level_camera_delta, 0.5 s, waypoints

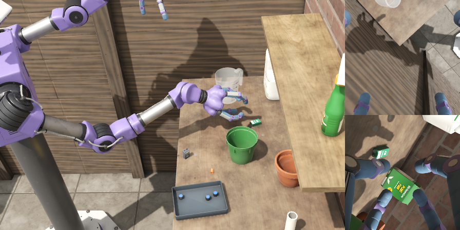R 193 1149 1323, 86 49 15, 52 -82 -25, 61, tips 0 -41 179, 40 0 179, 0 40 179, -40 0 179. L -96 747 1571, 26 97 1, -5 2 -100, 195, tips 0 110 179, 110 0 179, 0 -110 179, -110 0 179. Camera 1268, -6 66 75, 100 9 0

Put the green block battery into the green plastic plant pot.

R511531475542511511499t500500500i500500500m500501500r500500500 L500500500
